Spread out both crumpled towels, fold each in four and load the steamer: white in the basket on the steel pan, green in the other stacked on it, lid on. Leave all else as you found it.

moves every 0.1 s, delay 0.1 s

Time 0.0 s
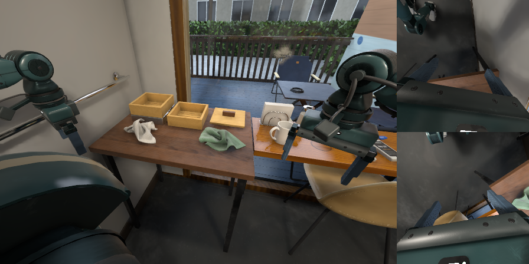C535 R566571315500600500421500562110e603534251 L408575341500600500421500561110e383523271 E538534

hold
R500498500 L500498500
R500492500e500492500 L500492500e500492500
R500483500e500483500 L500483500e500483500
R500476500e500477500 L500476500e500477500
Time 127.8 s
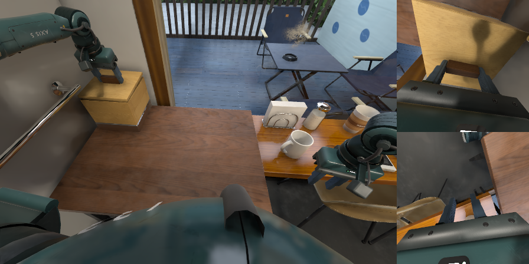C549 R585610297500600500404500529035e633548239 L414586391499597526400497507070e395528304 E511549

L501503499498500499500
L500505500497500498500
L500505500
L500505500499500499500
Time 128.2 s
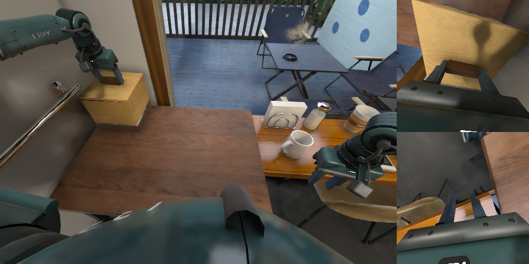C549 R585610297500600500404500529035e633548239 L414588391502597523400500508070e396529305 E511549

L500505500
L500506500
hold
L500500501
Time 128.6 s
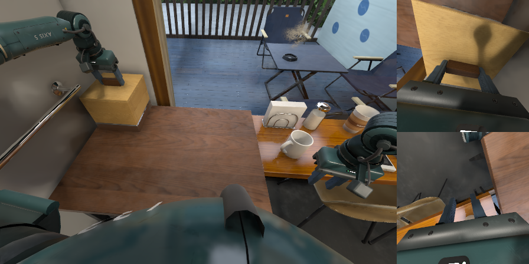C549 R585610298500600500404500529035e633548239 L414588391502597523400500508070e397529306 E511549

L500500500
hold
hold
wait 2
L500501500500500500520
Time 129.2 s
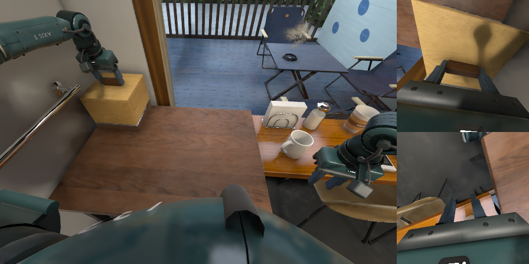C549 R585610297500600500404500529035e633548239 L414588391502597523400500508070e396529306 E511549

hold
hold
hold
L500499500
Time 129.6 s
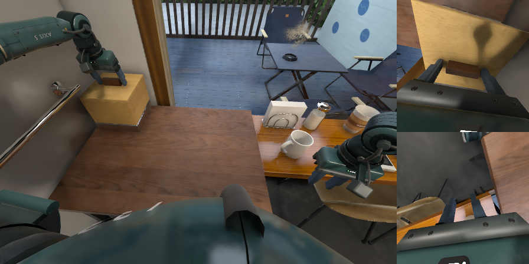C549 R585610297500600500404500529035e633548239 L414588391502597523400500508090e396529306 E511549

L500494499
L500488498
L507481493499499500500
L517478486498498501500
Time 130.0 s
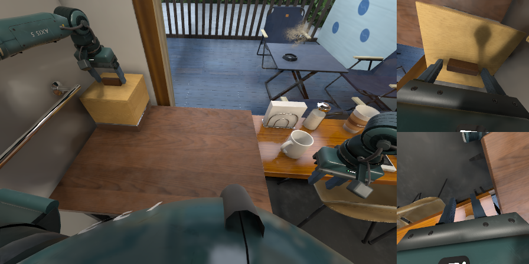C549 R585610297500600500404500529035e633548239 L415584390502597522400500507090e396527305 E511549

L530479479498497501500
L539485475497495500500
L544487475496494500500
L544485476495493500500
